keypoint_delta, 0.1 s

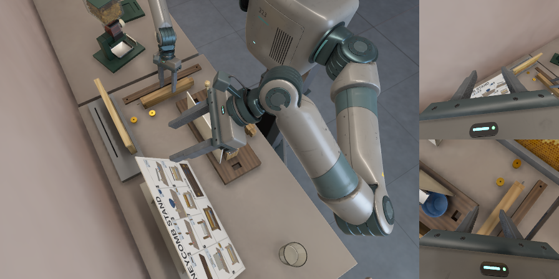R -194 1069 789, -8 95 -30, -85 9 52, 61. L -69 540 250, -76 64 -7, -9 0 100, 73. Base. Camera 1178, 1 91 42, 100 -1 0

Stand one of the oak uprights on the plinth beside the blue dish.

R482508490466506499487498528 L500500500 B500500500
